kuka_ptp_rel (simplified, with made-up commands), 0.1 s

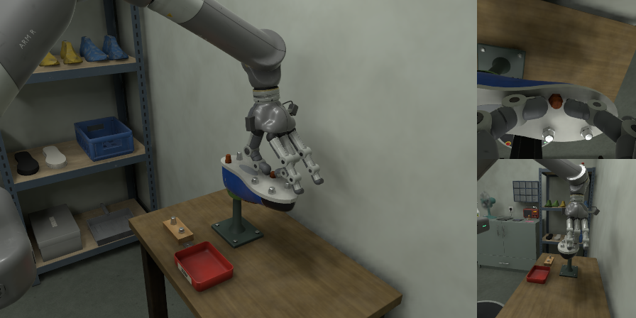R joints -16 40 -20 84 -14 67 64, 690 -20 224, 2 -16 -99, 10 -98 16, 18, tips 0 -22 158, 30 108 170, 0 19 160, -30 102 173. Torso joints 747. Camera 128 -648 644, 54 73 -41, 81 -59 0

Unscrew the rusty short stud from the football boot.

PTP_REL {A1 -0.41, A2 1.90, A3 -1.91, A4 -2.61, A5 1.01, A6 4.14, A7 8.67}
GRIP(19.6)
SET_index({index_x 0.0, index_y 3.7, index_z -3.5})
SET_ring({ring_x 0.0, ring_y 5.0, ring_z -3.8})
